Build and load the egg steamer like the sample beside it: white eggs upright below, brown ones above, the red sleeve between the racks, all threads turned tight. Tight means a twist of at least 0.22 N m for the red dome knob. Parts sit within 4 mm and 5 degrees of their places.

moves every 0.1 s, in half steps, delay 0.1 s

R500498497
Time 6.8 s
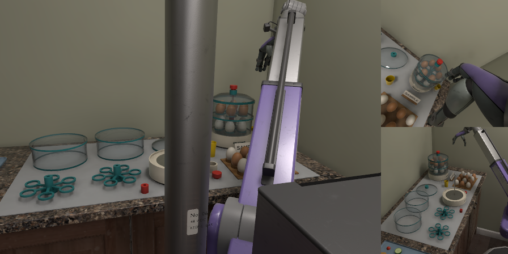C515 R570516531500600500471500596093t515490622i521603619m504605623r487605619l472601598e575481486

R500496497
R500486500e500486500
R500474500e500474500
R500460500e500460500
R500450497e500452500
R500440497e500442500
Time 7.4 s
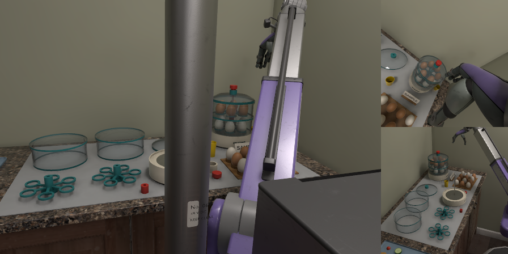C515 R570512531500600500471500596093t515490622i521603619m504605623r487605619l472601598e575477487

R500442497e500444500
R501444498e500446500
R501454498e502456501
R500456497e500458500
R500452497e498454499
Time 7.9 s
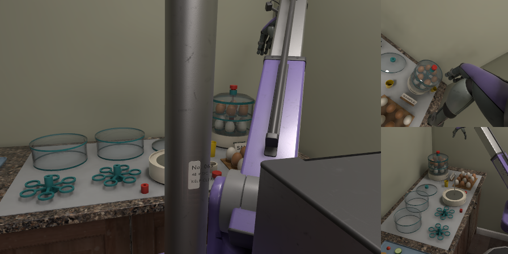C515 R570499531500600500471500596093t515490622i521603619m504605623r487605619l472601598e575464487

R498454499e500456500
R500462500e500464503
R501462498e500462500
R501454498e498454499
R500452497e500454500
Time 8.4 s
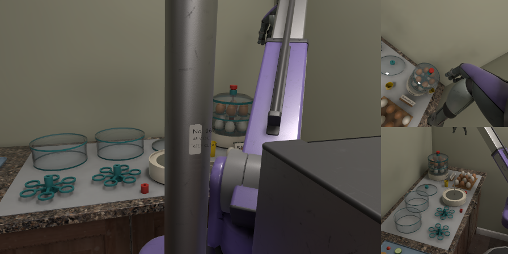C515 R570489531500600500471500596093t515490622i521603619m504605623r487605619l472601598e575454487

R500452497e500452500
R500450497e500452500
R501450498e500452500
R498458499e499460502
R498470499e500470500
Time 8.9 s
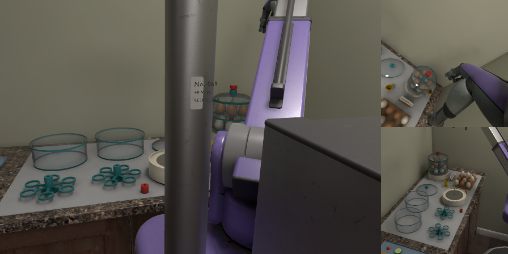C515 R570478531500600500471500596093t515490622i521603619m504605623r487605619l472601598e575442486

R500482497
R501494498
hold
hold
hold
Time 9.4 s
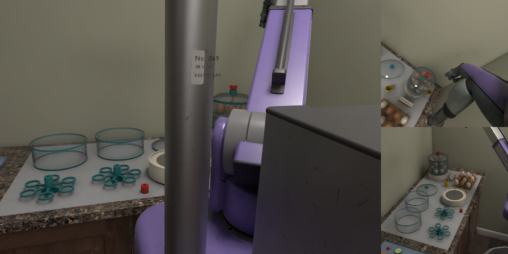C515 R570474531500600500471500596093t515490622i521603619m504605623r487605619l472601598e575439486

hold
Ri499500500m500497500
Ri498500500m500484501r500487503l500496502
Ri496500500m500453490r500461499l501477507
Ri495500500m501443474r502436478l506450499
Rm503453465r503445462l509442479
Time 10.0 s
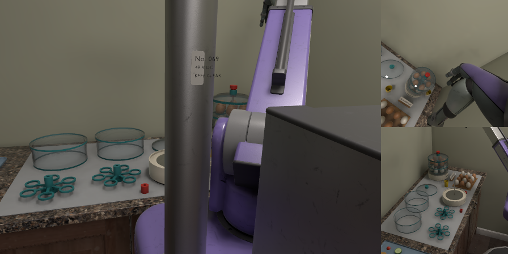C515 R570474531500600500471500596083t515490622i518603619m504572620r487578622l472587604e575438487

Rm502476473r503467462l508456468
Rr501489477
Rm500497495r501497491l502495490
R498498496t500501500i500499500r501499496l502499494
R481510488500496500500t500505500i500496501
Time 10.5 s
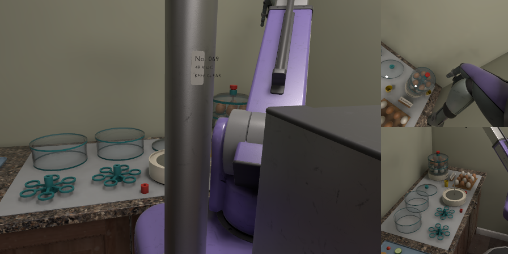C515 R570474531500600500471500596064t515490622i515603619m506536587r491532580l480533574e575438486

R460524477500492500500t500508500i500493502
R437542464499488502500t500510500i500491503
R421552455499484504500t500510500
R413558449498482506500t500511500i500494501
R412558448497482508500t500511500i500493501
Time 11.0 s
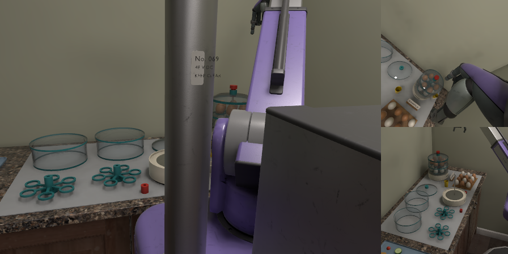C515 R557483525499600500463500593047t515502622i516593621m506536587r492532578l481533571e567445482

R410558449496482509500t500510500i500492501
R412558450494480511500t500507500i500492501
R412560450493480512500t500505500i499491501
R412560450493482512500t500504500i499491500
R412558450492482514500t500504500
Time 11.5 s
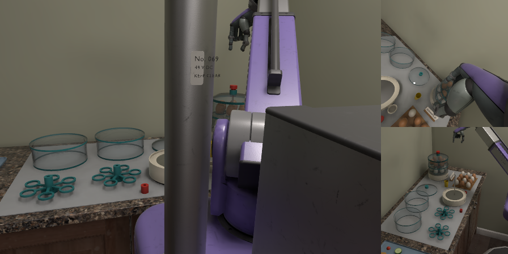C515 R536497513491600495449500586028t515515622i515581623m506536587r492532578l481533571e554460473

R414558452492482514500t500505500i500498500
R414560452490480513500t500505500i500497500
R412560453490482513500t501501499i501493500r500500499l501500499
R412560453490482513500t500495500i500499500l501500500
R412560453490482513500t500498500i500499500
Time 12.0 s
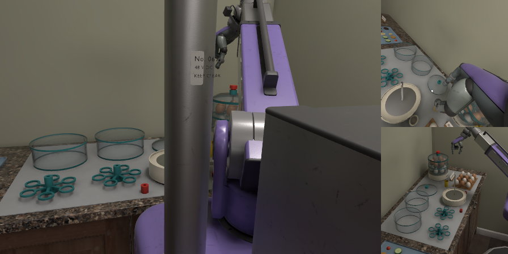C515 R514512501483598486437500577019t515520622i516572623m506536587r492532578l482532571e542474467

R412560453489480512500t499503500
R412558453489482512500t501515497i501485498m500499498r500499498l501500498
R411560455489482512500t500501500i499500500m500501500r499500500l501500500
R411560455490482510500t500499500m500500501l500500501
R413562456490482510500r500500501l500500501
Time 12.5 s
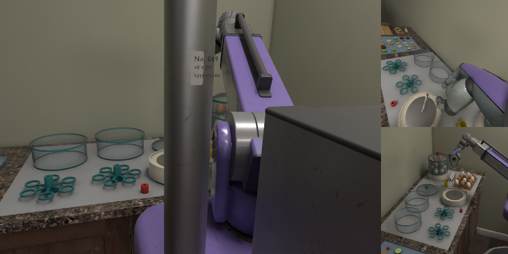C515 R490528488477594473424500565015t515523621i515570623m506536586r491531578l482532570e526492463

R414562454491482508500i500503500
R414568454492482507500
R418570455494482505500
R429566458496484505500
R441560462498484503500
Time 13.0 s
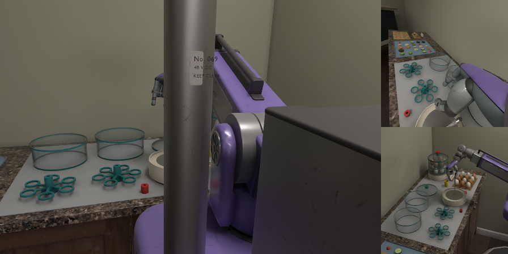C515 R471543479477591465416500554017t515522621i515573623m506536587r492531578l482532571e514504461

R455548470499488502500
R466538479499492502500
R480522487499496502500
hold
hold
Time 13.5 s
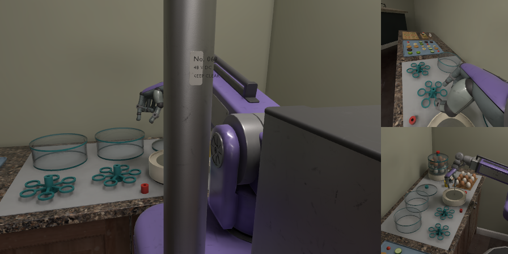C515 R462553473479590461412500548017t515522621i515573623m506536587r492531578l482532571e505514458

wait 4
R504498498
hold
hold
hold
B500502500
B500509500
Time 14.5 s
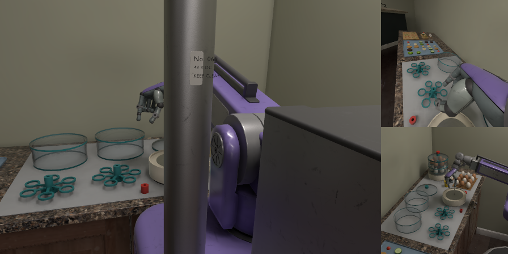C515 R462553473479590462412500548017t515522621i515573623m506536587r492531578l482532571e505514458

B499520500
R497498498 B498532500
B498544500
B498552500
B498560501
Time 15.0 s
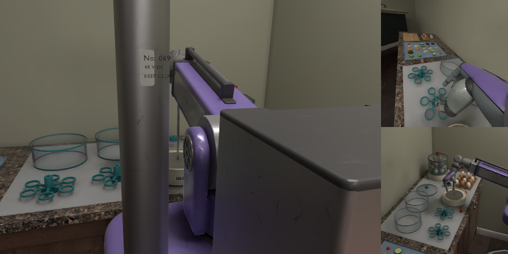C515 R448552468479590462412500548017t515522621i515573623m506536587r492531578l482532571e493514454

B497565501
B497567500
B497567500
B498564500
B498559501
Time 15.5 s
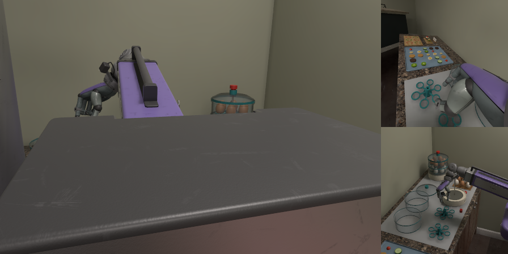C515 R412552455479590462412500547017t515522621i515573623m506536587r492531578l482532571e455514440

B498553500
B498543500
B499534500
B499522501
B499510500
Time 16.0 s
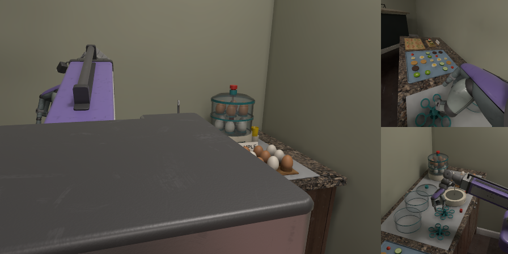C515 R392552448479590462412500547017t515522621i515573623m506536587r492531578l482532571e437514434

hold
hold
hold
hold
hold
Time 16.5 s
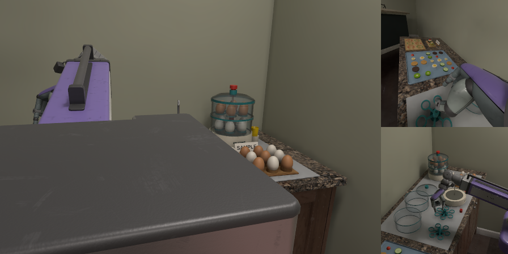C515 R391552448479590461412500547017t515522621i515573623m506536587r492531578l482532571e434514433

hold
R503530500
R503564500
R502598501
R502610501
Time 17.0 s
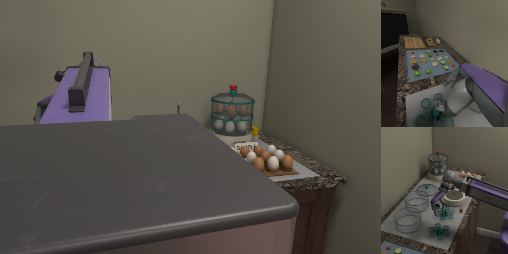C515 R391560448479590461412500547017t515522621i515573623m506536587r492531578l482532571e434519433

R502610501
R503598502
R503576502
R503556500
R501532498
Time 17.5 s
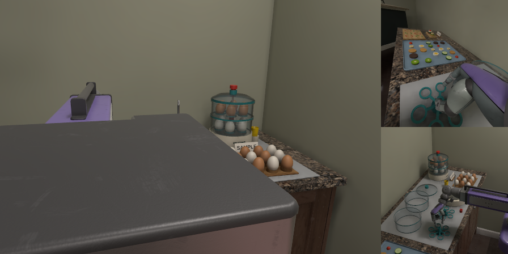C515 R391584449479590461412500547017t515522621i515573623m506536587r492531578l482532571e435538434

hold
R503500500501500498500
hold
hold
hold
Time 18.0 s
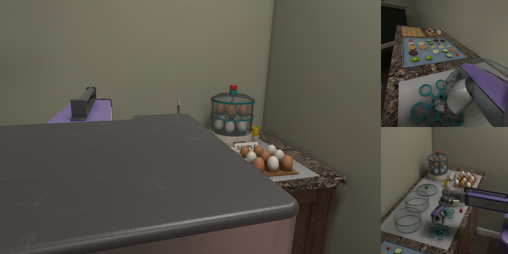C515 R392586449479590462412500547017t515522621i515573623m506536587r492531578l482532571e435541433

R504518501
R505538504
R505546504
R503540502
R503524500
hold
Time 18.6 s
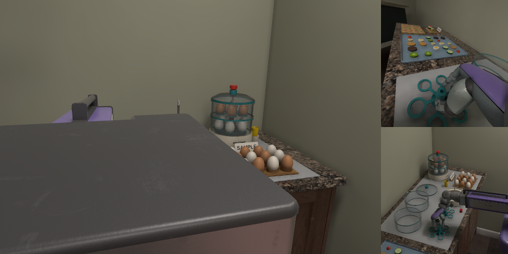C515 R392594449479590461412500547017t515522621i515573623m506536587r492531578l482532571e435547434

hold
hold
Rt500503500i500498500
Rt500507501i500495500
Rt500510501i500492500
Rt500504500
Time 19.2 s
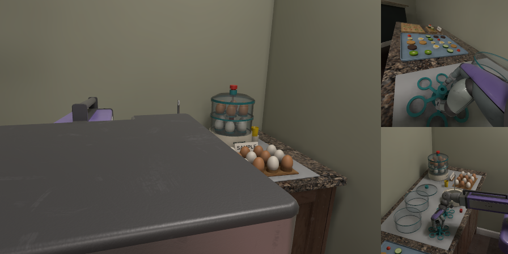C515 R392595449479590462412500547011t515526622i515569623m506536587r492531578l482532571e435548434

Rt500505498i500494499m500500498r500500498l501500499
Rt501511496i502489498m500499496r500499496l501499497
Rt502517494i503484496m500498496l502499496
Rm501498496r500499496l502499496
Ri502485496m501498496r500499496l502500496
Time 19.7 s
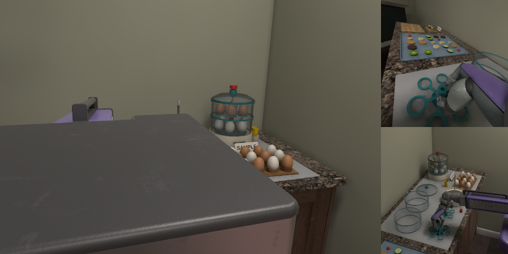C515 R392595449479590462412500547003t515531621i516564622m506535583r492530575l483531567e435548434

Rm500498496r500499496l501499496
R501492498m500499496r500499496l501499496
R501480498m500499496r500499496l501499496
R509464502m500499496r500499496
R522452507500502500500m500499496r500499496l500500498
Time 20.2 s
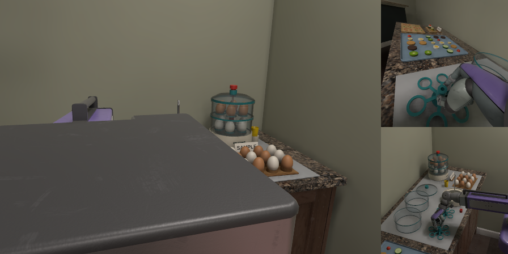C515 R392594449479590462412500547002t515531621i516563622m507533578r492529570l484530561e435547434

R545440514500506500500m500499496r500499496
R565432520500510500500
R579426525500512500500m500500497r500500497l500501499
R585422530500514500500
R589420532500514500500
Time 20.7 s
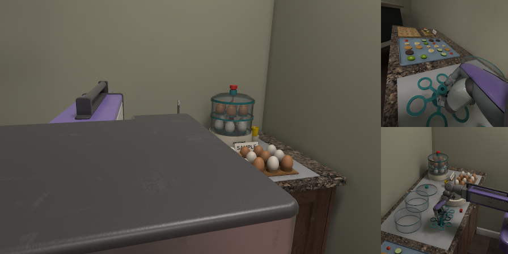C515 R403580453477590463415500552001t515531621i516563622m507532573r492528566l483530558e444536435

R590420534500514500500m500501498r500501497l501501499
R590420534500514500500
R590420534499516502500
R590422534499516502500
R590422534500516500500
